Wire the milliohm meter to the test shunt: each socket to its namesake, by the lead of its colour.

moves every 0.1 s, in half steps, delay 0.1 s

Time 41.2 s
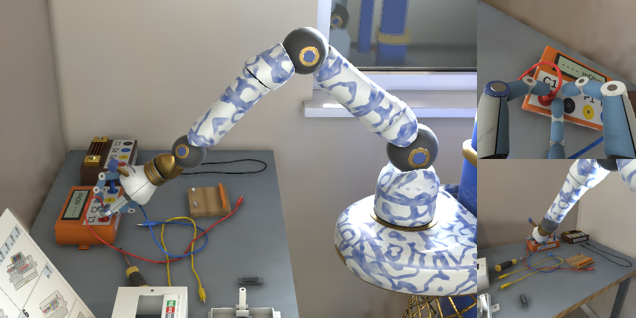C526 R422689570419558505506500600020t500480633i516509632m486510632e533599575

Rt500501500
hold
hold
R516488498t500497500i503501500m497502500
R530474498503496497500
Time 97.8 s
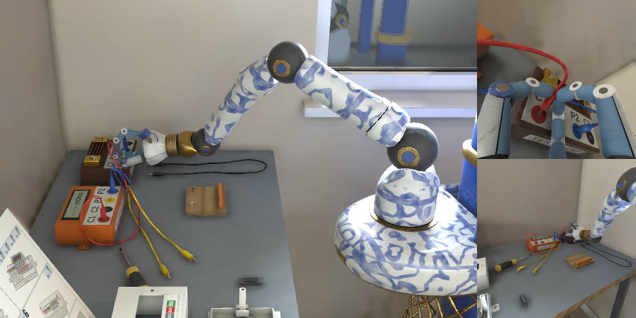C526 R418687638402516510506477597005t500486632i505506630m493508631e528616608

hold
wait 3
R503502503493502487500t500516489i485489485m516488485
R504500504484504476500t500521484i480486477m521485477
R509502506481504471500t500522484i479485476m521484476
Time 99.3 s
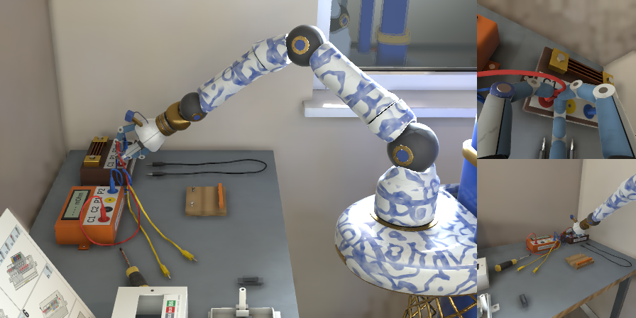C526 R421689639418557509511500599004t500487632i506506632m496508632e538609619

R494534500
R499534499
R503536494e484504482
R506534500e487504485
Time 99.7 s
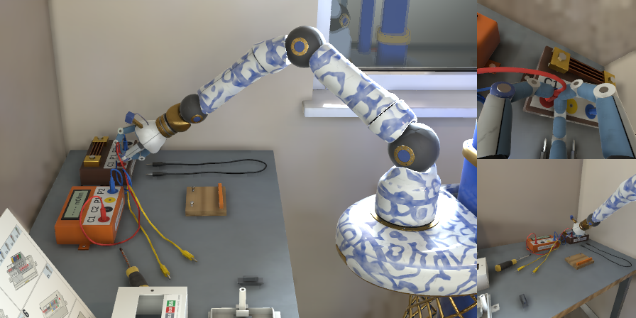C526 R421690639418557509511500599005t500487632i508506631m497508631e537610618

R509534506
R503528511
R499528513
R497524509
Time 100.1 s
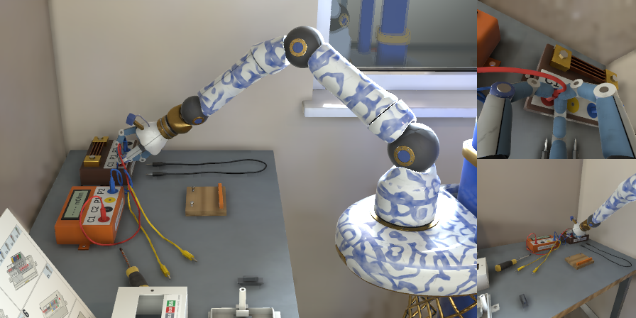C526 R422691639418557508510501599005t500487632i508505631m497508631e537610617

R497518503
R499510501
R497502503
R499502504
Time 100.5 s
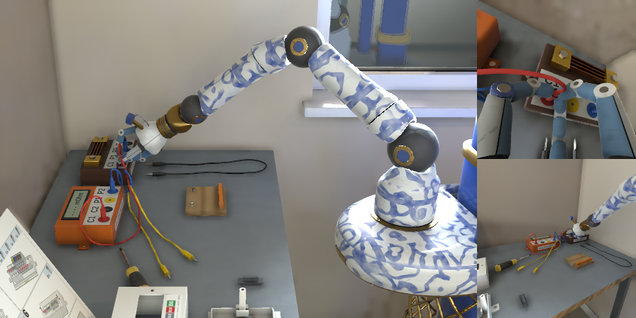C526 R422691639419558508510500599005t500487632i507505631m497508631e537610618

R499502504
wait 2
Rt500521484i478486477m518485477
R499502501t500511492i489492489m508492489
Rt500499498i504501499m494500498
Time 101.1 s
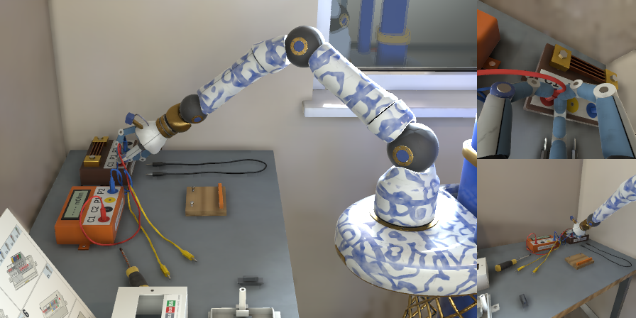C526 R422691639419558508510500599005t500487633i507505631m497508632e538610619

Rt500494500i510504501m488504501
Rt500494501i511505503
Rt500495501i510504503m489503503
Rt500498501i504502501m489502504
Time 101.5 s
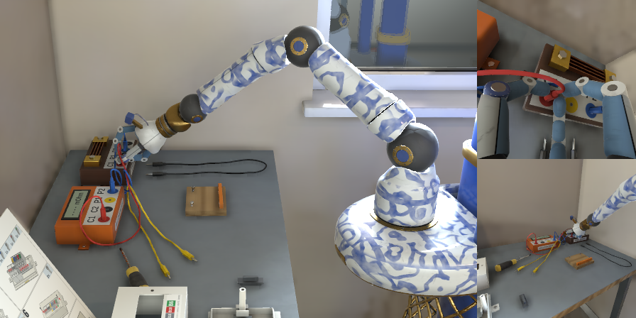C526 R421691639419558509511500599018t500481633i516509632m491510630e538610619

Ri501500500m488502504
R500504500t500501500i499500500m487502505
R500504500m487501505
Ri499500500m487501505
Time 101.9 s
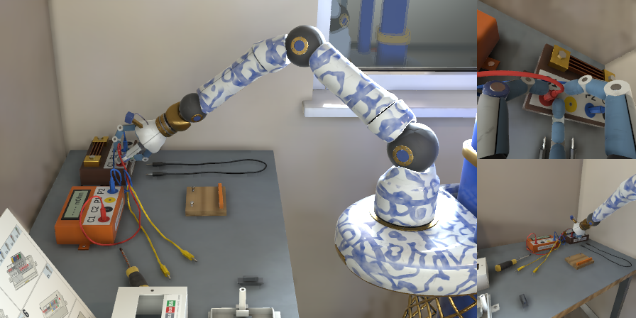C526 R422690639419558509511499599022t500480633i518510633m487511631e538609619

R499504499m488500504
R496502499
Rm491499503
Rm493499503
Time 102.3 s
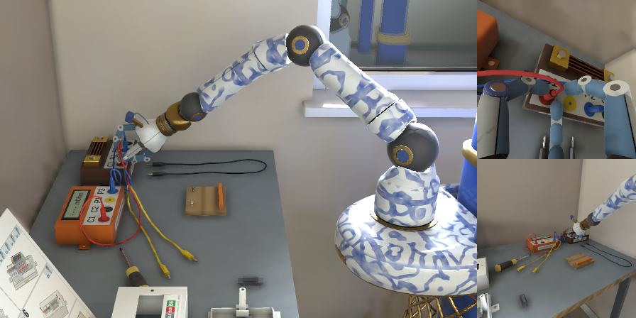C526 R422690639419558509511499599025t500480633i517510633m481511633e538609619

Rm494499503
hold
R506498497t500497500i503502500m491501502
R518484496499502501500
R537464483499506501500t500497500
R558446464496514501500m503501499
